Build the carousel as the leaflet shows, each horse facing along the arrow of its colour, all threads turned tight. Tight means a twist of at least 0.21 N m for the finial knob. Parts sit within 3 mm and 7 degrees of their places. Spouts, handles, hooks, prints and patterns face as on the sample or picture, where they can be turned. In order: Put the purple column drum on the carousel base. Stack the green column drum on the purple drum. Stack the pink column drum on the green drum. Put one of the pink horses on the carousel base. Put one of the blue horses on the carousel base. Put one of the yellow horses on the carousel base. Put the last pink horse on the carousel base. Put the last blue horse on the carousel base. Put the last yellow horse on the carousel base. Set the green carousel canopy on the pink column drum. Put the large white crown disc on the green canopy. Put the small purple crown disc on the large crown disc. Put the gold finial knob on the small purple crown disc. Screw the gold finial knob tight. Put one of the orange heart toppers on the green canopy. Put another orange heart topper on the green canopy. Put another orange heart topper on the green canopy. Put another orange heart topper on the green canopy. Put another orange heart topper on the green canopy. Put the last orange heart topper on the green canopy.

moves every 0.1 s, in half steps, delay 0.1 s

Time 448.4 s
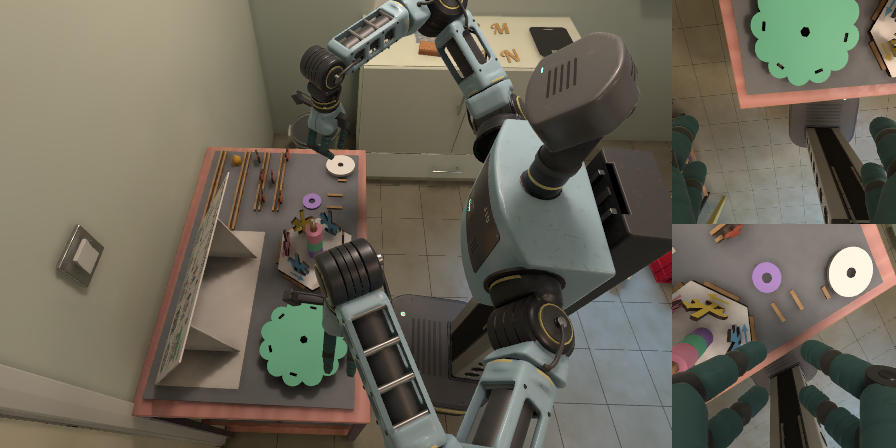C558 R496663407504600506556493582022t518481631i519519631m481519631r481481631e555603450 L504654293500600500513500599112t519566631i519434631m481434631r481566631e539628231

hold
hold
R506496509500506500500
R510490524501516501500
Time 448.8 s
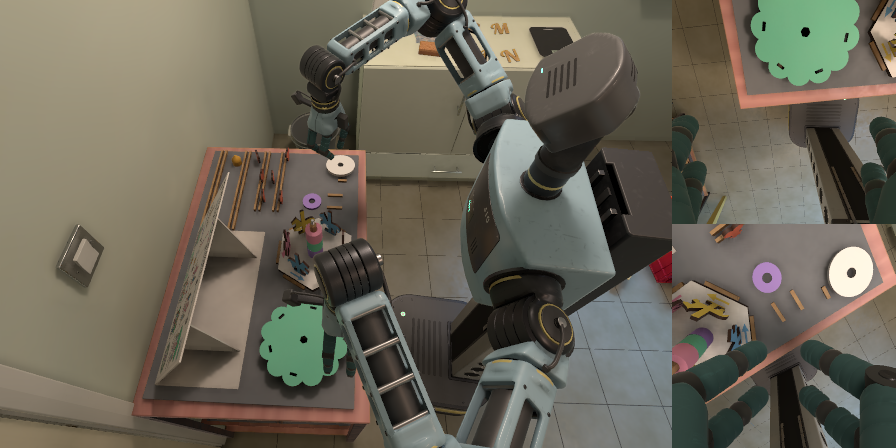C558 R496663407504600506556493582022t518481631i519519631m481519631r481481631e555603450 L504654293500600500513500599112t519566631i519434631m481434631r481566631e539628231

R515482544500528503500
R523474564500542503500e546494527
R534470581499556504500e562494535
R546466592497570503500e577498542
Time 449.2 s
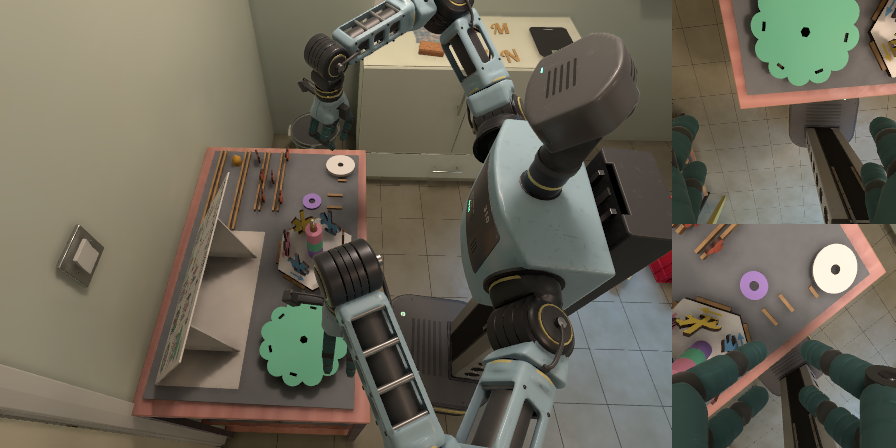C558 R498660414503600505570494572022t518481631i519519631m481519631r481481631e559603453 L504654293500600500513500599112t519566631i519434631m481434631r481566631e539628231

R558468600491582503500e590510549
R571472598486590500500e600524553
R582480590480596497500e607540555
R590492575472600491500e605560554
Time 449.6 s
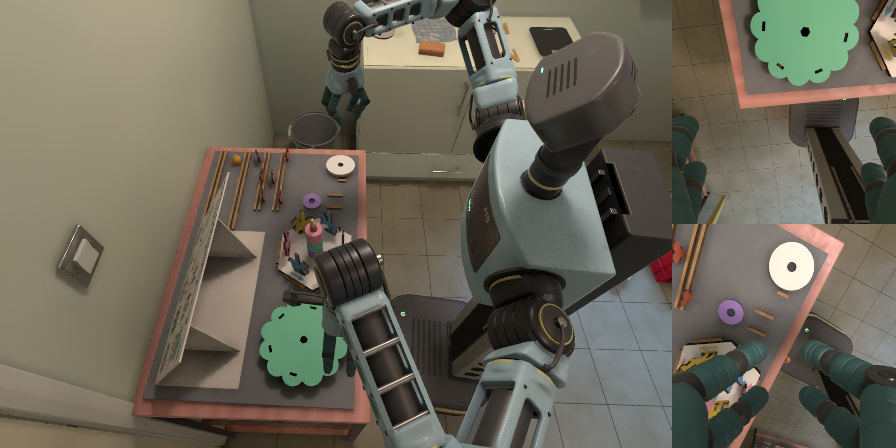C558 R507655429502600498594499534022t518481631i519519631m481519631r481481631e573604460 L504654293500600500513500599112t519566631i519434631m481434631r481566631e539628231

R593504552465600487500e598584552
R587518524458596480500e583604548
R578526491452588474500e562624540
R563530458448576467500e531638531
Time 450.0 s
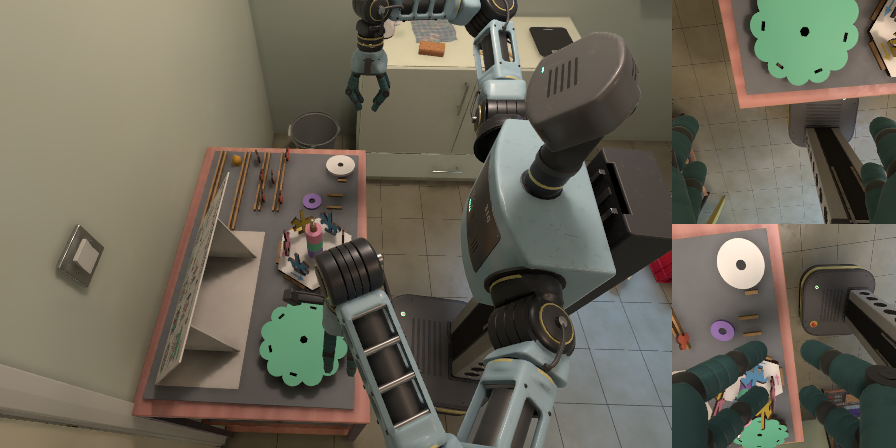C558 R521656437502597476598493480022t518481631i519519631m481519631r481481631e591617469 L504654293500600500513500599112t519566631i519434631m481434631r481566631e539628231

R546530430450564460500e496648521 Le499502501
R521530410454554456500e457650508
R486532399462548453500e412648490
R450534389474544453500e373638470
